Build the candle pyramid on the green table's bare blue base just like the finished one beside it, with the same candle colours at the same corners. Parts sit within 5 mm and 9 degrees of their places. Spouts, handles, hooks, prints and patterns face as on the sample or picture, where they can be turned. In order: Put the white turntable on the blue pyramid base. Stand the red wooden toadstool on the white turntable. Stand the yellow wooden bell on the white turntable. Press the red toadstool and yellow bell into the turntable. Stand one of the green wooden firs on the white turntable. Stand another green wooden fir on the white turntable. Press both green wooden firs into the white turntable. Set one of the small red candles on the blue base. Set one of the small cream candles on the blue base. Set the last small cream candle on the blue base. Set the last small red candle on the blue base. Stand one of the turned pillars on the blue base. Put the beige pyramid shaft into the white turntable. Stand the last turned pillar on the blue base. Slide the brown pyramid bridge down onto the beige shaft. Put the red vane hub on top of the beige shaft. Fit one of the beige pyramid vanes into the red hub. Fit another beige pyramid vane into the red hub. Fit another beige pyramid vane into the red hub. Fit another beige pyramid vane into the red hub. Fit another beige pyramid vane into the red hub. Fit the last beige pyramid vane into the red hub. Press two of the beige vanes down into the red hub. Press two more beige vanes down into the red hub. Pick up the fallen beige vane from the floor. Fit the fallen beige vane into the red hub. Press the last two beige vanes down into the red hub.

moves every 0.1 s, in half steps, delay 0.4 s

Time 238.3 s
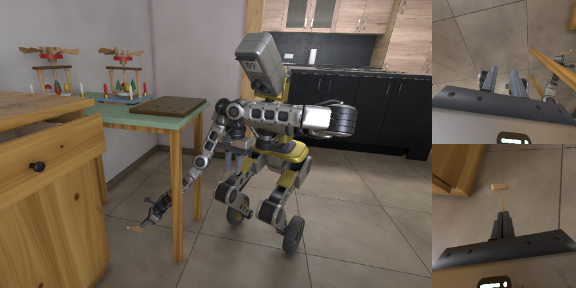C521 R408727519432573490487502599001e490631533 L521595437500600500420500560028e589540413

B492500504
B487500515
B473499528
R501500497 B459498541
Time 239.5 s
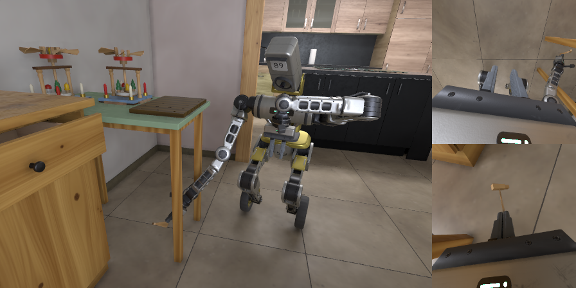C521 R442727524437573474464502593001e518631556 L571595471500600500408500539028e643540465

B488500513
R498500504 L497500499
hold
hold
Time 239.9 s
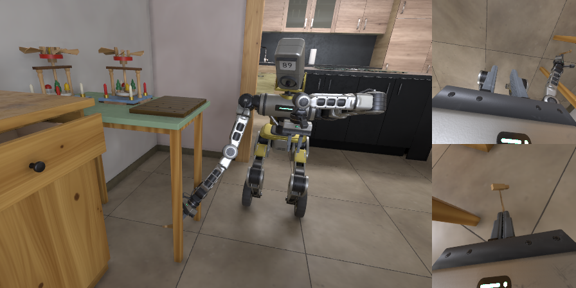C521 R454727523440573466453502588001e526631564 L589595486500600500404500528028e661541488

hold
hold
R500500500 B499500501
B492500508
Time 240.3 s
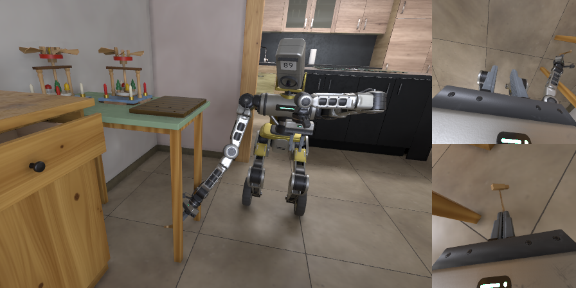C521 R454727523440573466453502588001e526631564 L589595486500600500404500527028e661540488

B480500520
B468499534
R501498497 B457498545
L503500501 B449497553
B442497560
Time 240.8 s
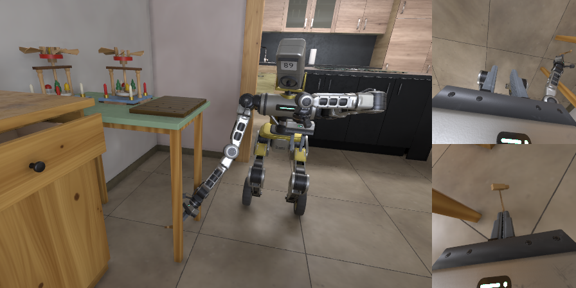C521 R457728522441573465450502587001e528631565 L593595489500600500403500525028e665540493

R502500499 B438497565
B435496568
B436496568
B439496565
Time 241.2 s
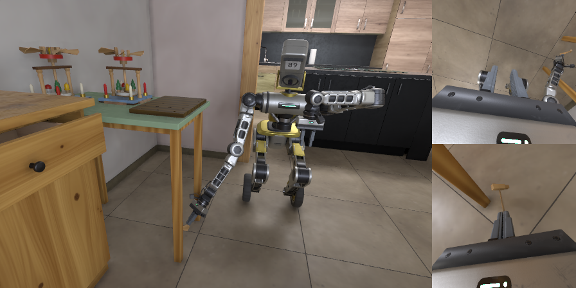C521 R473727521447573456437502578001e536631574 L613595509500600500400500509028e683540525

B444497559
B451497551
B461498541
R498502501 L499500498 B472499530
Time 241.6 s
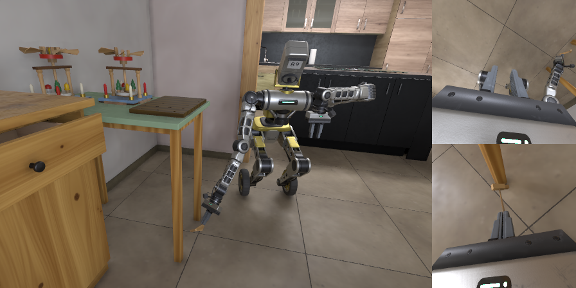C521 R494727523457573446423502564001e545631588 L633595540500600500401500489028e699541569

B483500518
hold
R498500501 L499500498
hold
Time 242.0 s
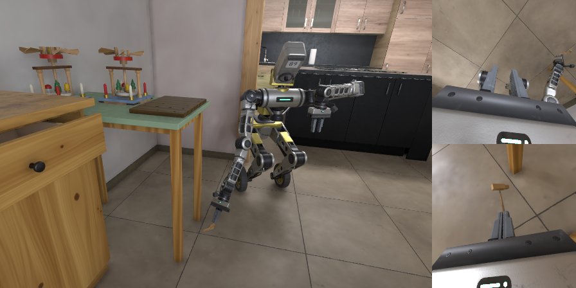C521 R507727526465573441415502553001e549631598 L642595562500600500403500476028e704540599

hold
hold
R505496492497498499500
R508492483495498496500 L499502498
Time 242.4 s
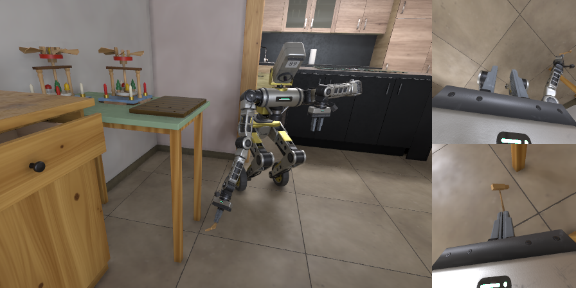C521 R508727527465573441415502552001e549631599 L643595563500600500403500475028e704540602

R511490479494496494500 L498504497
R512492481494496494500e487502506 L498506497
R509492485495496496500e488508514 L497508495500502500500
R511498491497496495500e484508517 L498512492
R506494494e479504515 L498512492500502500500
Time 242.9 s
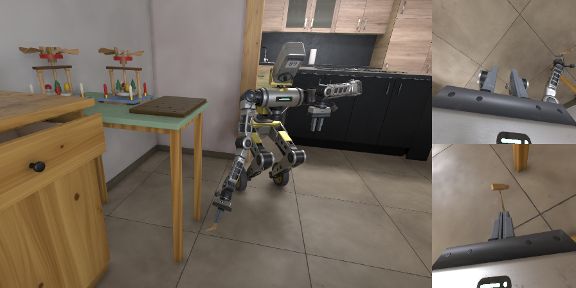C521 R509726524467572438414505551001e548630598 L643595563500600500403500475028e704540601

R504496500498498497500e475504520 L497514490
R502494499498496497500e470504520 L494514490500502500500
R505496501500496496500e469504521 L494518490
R508492502501496497500e468502524 L494520487500504500500
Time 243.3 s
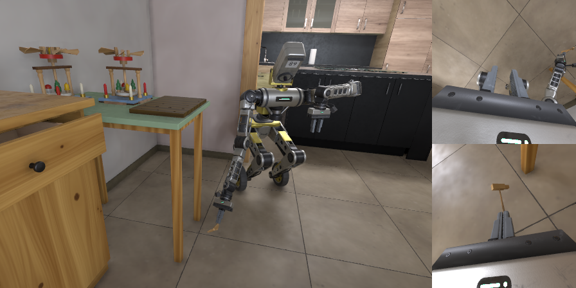C521 R511725522472571435413509548001e544632602 L642598562500600500403500476028e703542600

R516492507501496495500e466502528 L493520485
R529488508502494492500e458500535 L493520485498502501500
R546482510502492492500e455498537 L493522485498504501500
R563472511503492489500e456496539 L493524485500504500500
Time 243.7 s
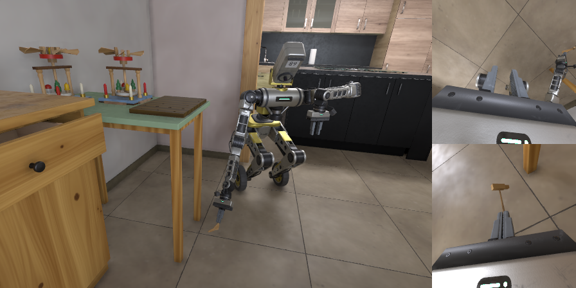C521 R512724522475571434412511546001e538632607 L641601560500600501403500477028e701544599

R575460511503492486500e459492537 L492524484500504500500
R588448510503490486500e463490532 L492524484
R594440508502488485500e467490527 L492526484500504500500
R596432507501488483500 L491526482500504500500
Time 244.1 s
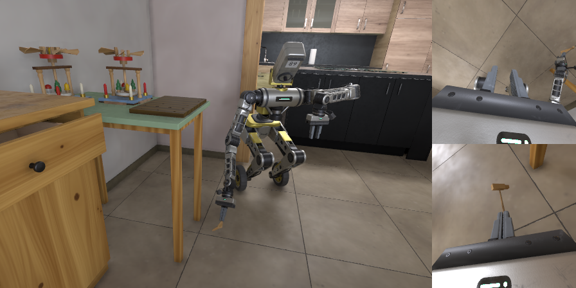C521 R519720523481573434411515542001e529632615 L639606556500600500402500480028e699546596

R593426507500488484500 L491526482500504500500
R594424508500488484500 L491524482
R591424510500488484500 L492526484499504498500
R589420511498488482500e490496503 L492526484
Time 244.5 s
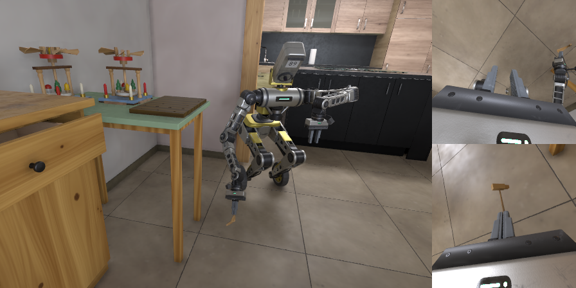C521 R538709526495576435410524536001e521630621 L638611553500600501401500483028e696550594

R588420514498486482500e495498503 L492524484498504501500
R589420519498486482500 L492522484498504501500
R588422521500486481500 L493522485500504500500
R587422524501486478500 L493522485
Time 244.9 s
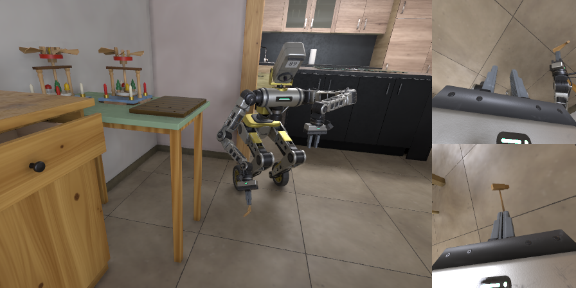C521 R561690528512575435411537527001e518628623 L635618549501600500401501486028e692553592

R588422529501486478500 L492522486500502500500
R588422533501484478500e510504494 L493520488500504500500
R587424536502482476500e515506493 L494518487
R586426541502482476500 L495516489498502501500
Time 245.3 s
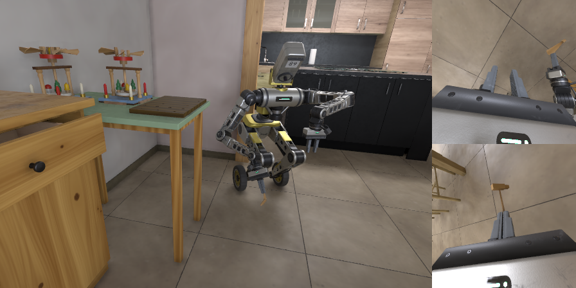C521 R578674532526573437414548519001e517628622 L634622546500600500401500488028e689556590

R585426544502482476500 L497514490
R585424547504480476500 L497512490500502500500
R584426549506480475500e525510483 L496510493
R578430551504480476500e528510488 L497508495
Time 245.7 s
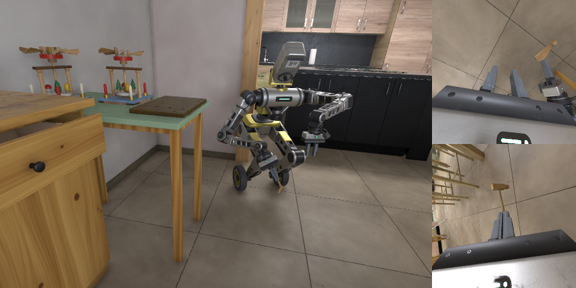C521 R597658539546567442422562509001e520629620 L633626543500600500400500490028e686559589

R569436547503480477500e525508487 L497506495
R551450537501484483500 L498504497
R533468527503490489500 L499504498500502500500
R517484513501494495500
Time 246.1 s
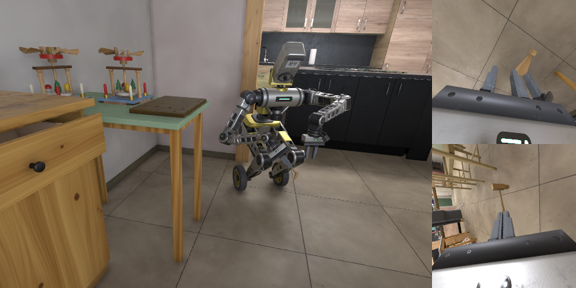C521 R616641550565558451434575501001e525631617 L632629541500600500400500491028e685560588

hold
hold
hold
hold
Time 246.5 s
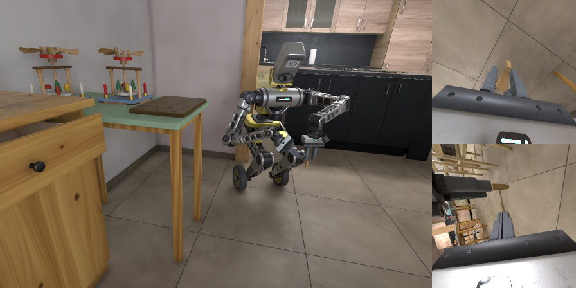C521 R625632557576551459442582496001e528632615 L631630540500600500400500492028e684561588

hold
R499502498
hold
R499500498
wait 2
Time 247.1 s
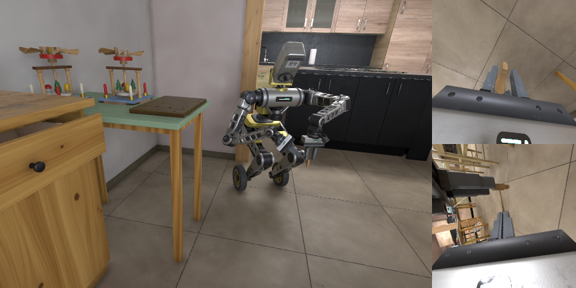C521 R626632557576551460443582495001e528632615 L631630540500600500400500492028e684561588

L499514498
L497528499
L497530499
L498524501
L500514500
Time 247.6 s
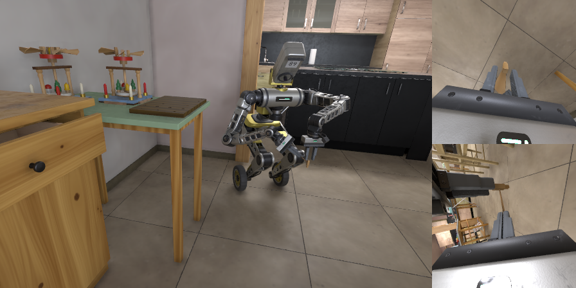C521 R625632557576551460443582495001e527631614 L631631540500600500400500492028e684561588

hold
L500500500498500501500
L500500500498500501472
hold
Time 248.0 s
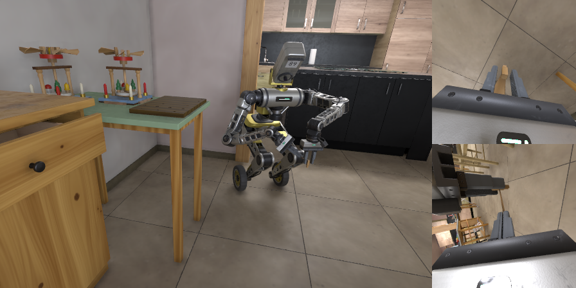C521 R625632557576551460442582495001e527631614 L631636540500600500400500492028e683564587

L500500500
hold
hold
hold
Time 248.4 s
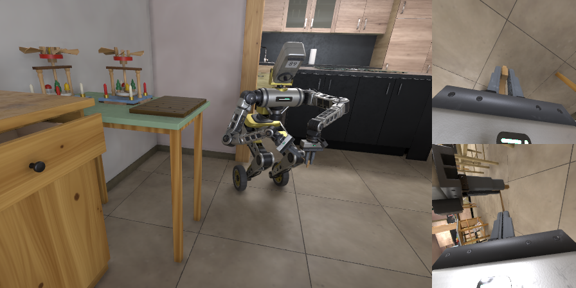C521 R626632557576551460443582495001e527631614 L631636540499600499400499492010e683564588

R500500500502500499529
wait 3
R492496502
R477492509
R456494513
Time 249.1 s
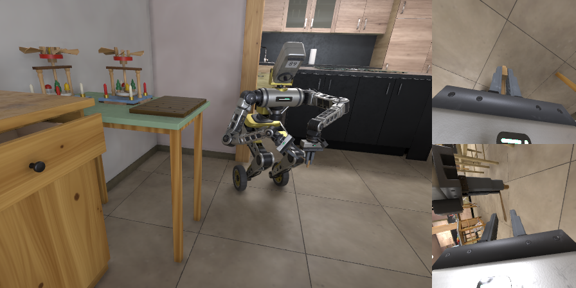C521 R626632557576551460443582496030e527631614 L631636540499600499400499492010e683564588

R437502512
R425514511e421460539
R415530507
R415538503
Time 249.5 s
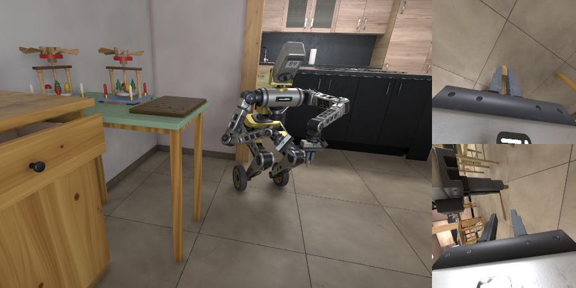C521 R622631558576551460443582496030e522629616 L631636540499600499400499492010e683564588

R425540499
R442534498
R463524497
R480514498
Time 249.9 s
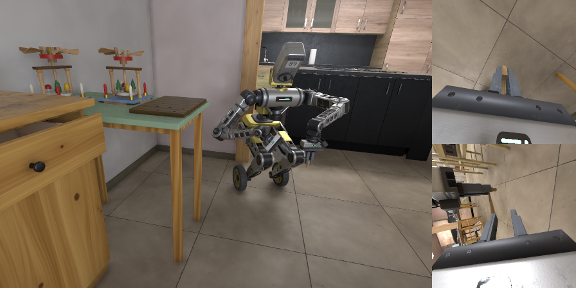C521 R605635560576551460443582496030e503617624 L631636540499600499400499492010e683564588

hold
hold
R500500500
hold
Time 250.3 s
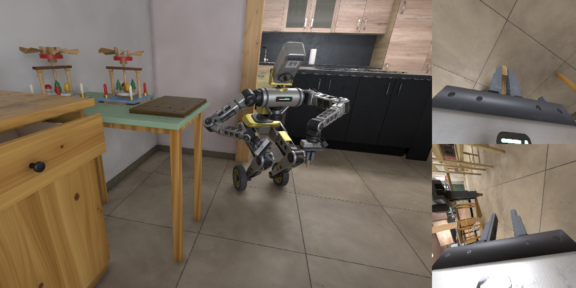C521 R594641560576551460443582496030e495608625 L631636540499600499400499492010e683564588

L500498500
R500494500e504502507 L500494500e497492499
R500488500e504494507 L500488500e497484499
R500480500e502482503 L500480500e497480499
R500476500e501474502 L500474500e500476500
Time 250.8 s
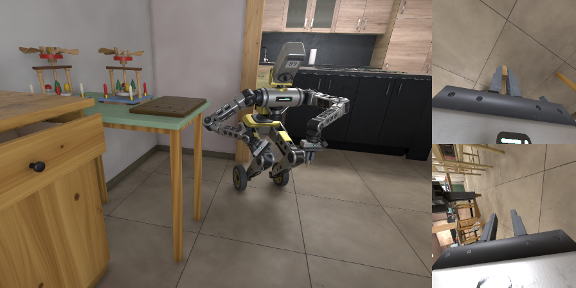C521 R594642560576551460443582496030e495607625 L631636540500600499400499492010e683564588

R500470500e500468500 L500468500e500470500
R501464502e500464500 L500464500e497462499
R500456500e499460498 L500458500e500458500
R500452500e499458498 L500452500e500456500
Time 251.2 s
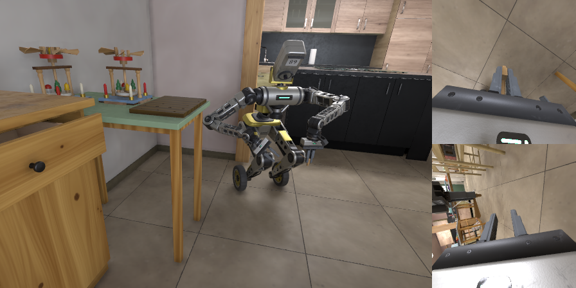C521 R594637560576551460443582496030e495604626 L631632540500600499400500492010e683560588

R500452500e499458498 L500450500e500456500
R500456500e500460500 L500458500e500460500
R500458500e500460500 L500460500e500462500
R500460500e500460500 L500462500e500460500
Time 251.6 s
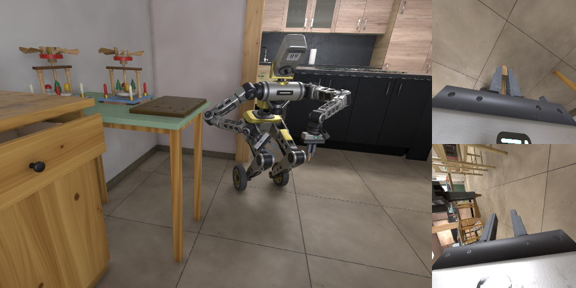C521 R594628560576551460443582496030e495596626 L631622540500600499400499492010e683551588

R500460500e500460500 L500460500e499460498
R500464500e500460500 L500462500e497462499
R500462500e500460500 L500462500e499462498
R500462500e500460500 L500464500e499462498
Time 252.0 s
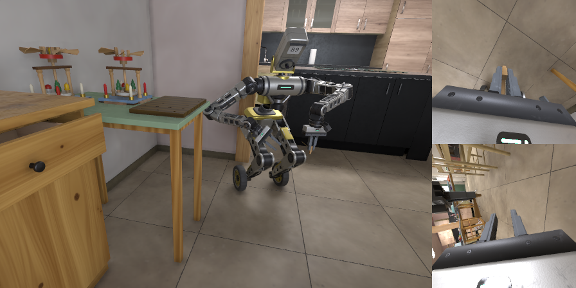C521 R594619560576551460443582496030e495587626 L631613540499600499400499492010e683542588

R500458500e500460500 L500460500e500460500
R500460500e500460500 L500460500e500460500
R500462500e500460500 L500460500e500460500
R500460500e500460500 L500458500e500460500
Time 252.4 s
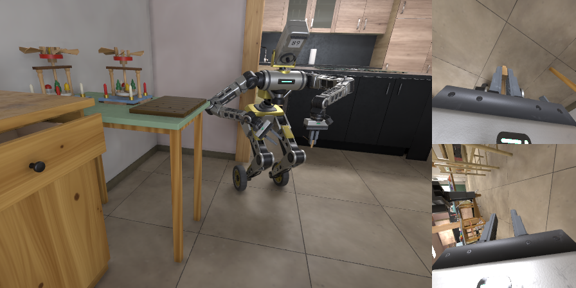C521 R594610560576551460443582496030e495578626 L631605540500600499400499492010e683533588

R500458500e500460500 L500458500e500460500
R500460500e500460500 L500460500e500460500
R500462500e500460500 L500462500e499460498
R500462500e500460500 L500462500e499460498
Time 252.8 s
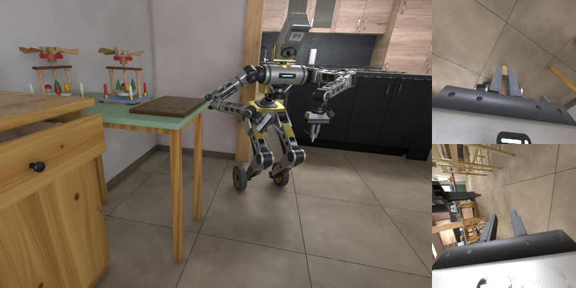C521 R594601560576551460443582496030e495569626 L631596540499600499400499492010e683524588

R500460500e500460500 L500460500e500460500
R500460500e500460500 L500460500e500460500
R500460500e500460500 L500462500e500460500
R500462500e502462499 L500462500e500462500
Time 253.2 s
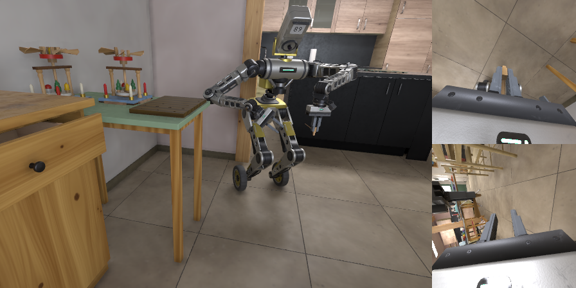C521 R594593560576551460443582496030e495560626 L631587540500600499400499492010e683516588

R500462500e500462500 L500460500e500462500
R500462500e500462500 L500462500e500462500
R500462500e500462500 L500462500e500462500
R500462500e500462500 L500462500e500462500
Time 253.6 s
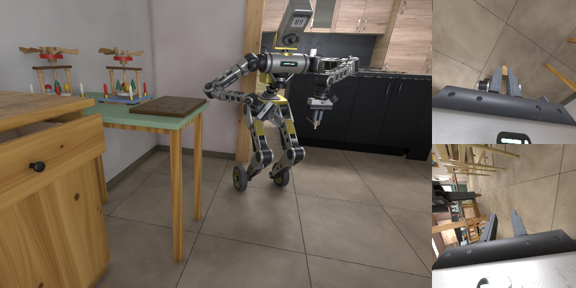C521 R594584560576551460443582496030e495552626 L631578540499600499400499492010e683507588

R500462500e502462499 L500462500e500462500
R500460500e500462500 L500460500e500460500
R500462500e500462500 L500462500e500462500
R500464500e502462499 L500464500e499464498
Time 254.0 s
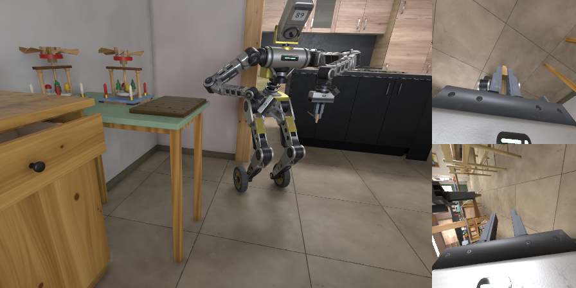C521 R594576560576551460443582496030e495543626 L631570540499600499400499492010e683499588

R500464500e502462499 L500464500e499462498
R502460499e500462500 L500462500e500462500
R500458500e500460500 L500458500e500460500
R500460500e500460500 L500460500e500460500
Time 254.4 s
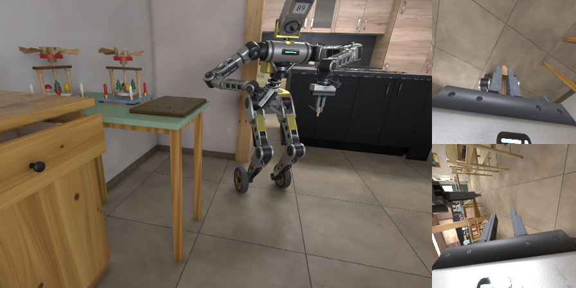C521 R594567560576551460443582496030e495535626 L631561540500600499400500492010e683490588

R500462500e500460500 L500462500e500460500
R500460500e500460500 L500460500e500460500
R500460500e500460500 L500460500e500460500
R500460500e500460500 L500460500e500460500
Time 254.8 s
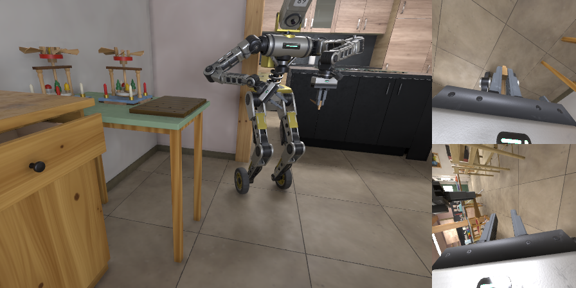C521 R594559560576551460443582496030e495526626 L631553540500600499400499492010e683482588

R500462500e500460500 L500462500e500460500
R500464500e501462502 L500464500e499462498
R500470500e504464502 L500470500e497466499
R500476500e503468501 L500476500e497472499
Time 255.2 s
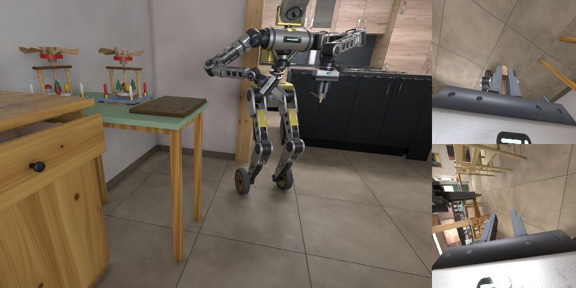C521 R594550560576551460443582496030e495518626 L631544540499600499400499492010e683473588

R500484500e500478500 L500482500e500480500
R500490500e500490500 L500488500
Re500498500
hold
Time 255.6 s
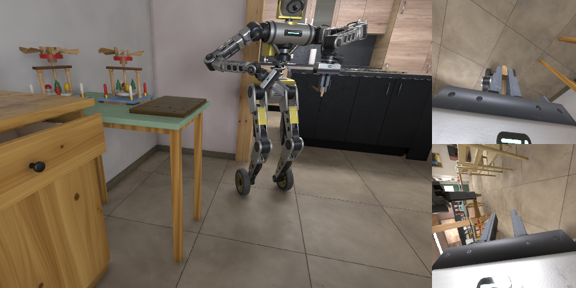C521 R594543560576551460443582496030e495510626 L631537540500600499400499492010e683465587

hold
hold
B501500498
B501500494
L500500500 B500500489
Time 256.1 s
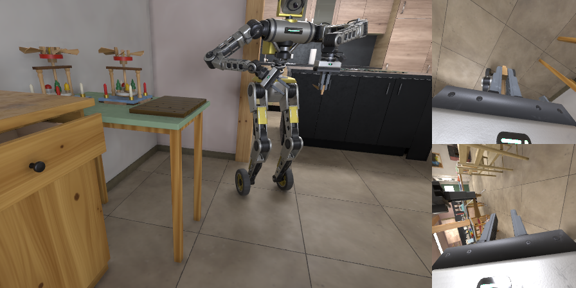C521 R594542560576551460443582496030e495509626 L631536540499600499400499492010e683464588

B500500483
B501500477
B501500472
B501500467
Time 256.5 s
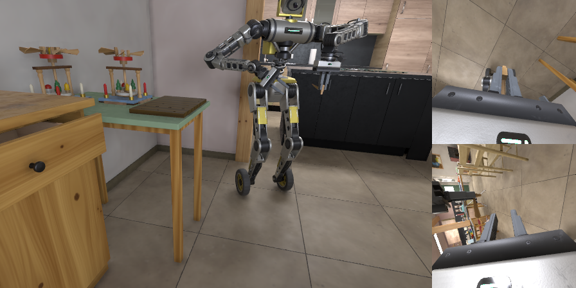C521 R592542560576551459443582497030e495509628 L629536539499600500400499494010e682464586

R498500501498502501500 L498498501 B501500461
B501500456
B501500452
B501500447
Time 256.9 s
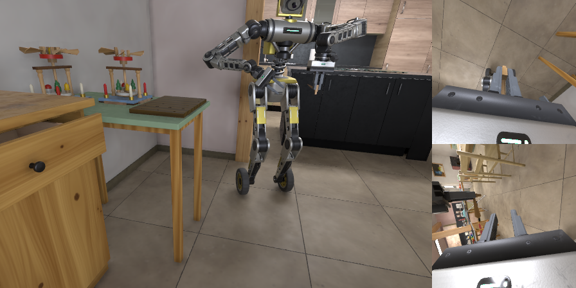C521 R584542561572551453443582501030e493509637 L619536538499600500400499502010e676464580

B501500442
L497500499 B502500438
B502500435
B502500431
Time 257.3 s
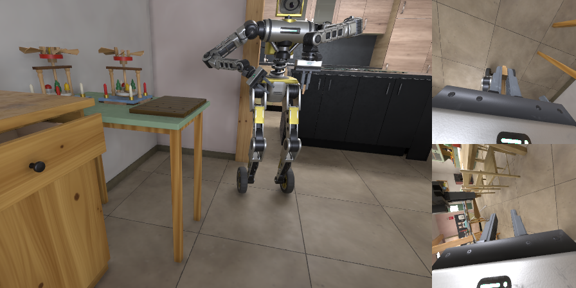C521 R570542565563551442443582510030e492509654 L602536537499600500401499517010e664464570

R498498501 B502500428
B502499425
R500500500 B502499423
B502500420
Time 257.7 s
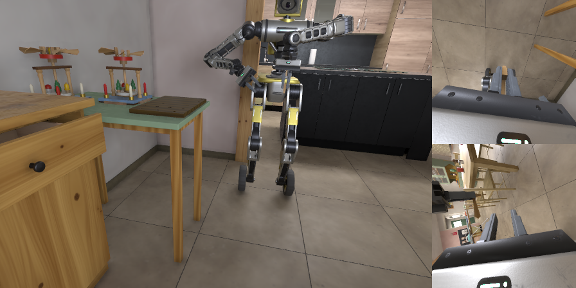C521 R553542573551551431446582521030e493509676 L578536539499600500407500536010e645464559

B502500418
B502500417
B502500416
B502500415
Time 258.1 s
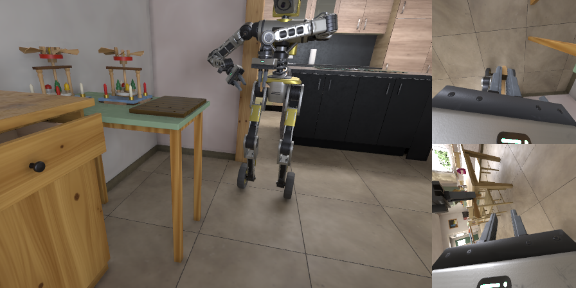C521 R534542587533551421453582533030e500509701 L551536548499600500418500557010e621464552

B502500415
B503500415
B503500415
B502500416
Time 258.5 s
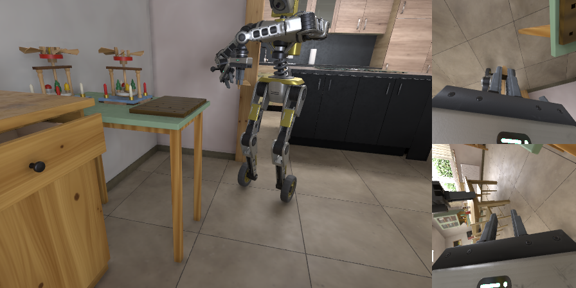C521 R519542606512551415462582544030e515509725 L525536565499600500435500576010e594464551

B502500417
B502500418
B502499420
B502499423
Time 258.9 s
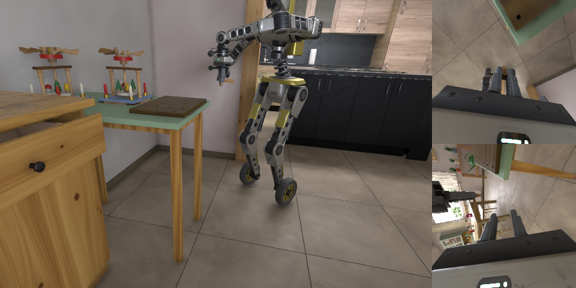C521 R509542629490551415475582552030e536509745 L504536587500600500456500590010e567464556

B502500426
B502500428
B502500431
B502500435
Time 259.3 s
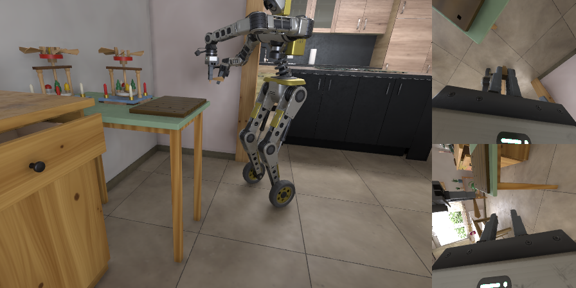C521 R505542653469551420488582556030e559509759 L490536613500600500479500598010e544464568

B501500439
B501500443
L502500499 B501500448
B502500452
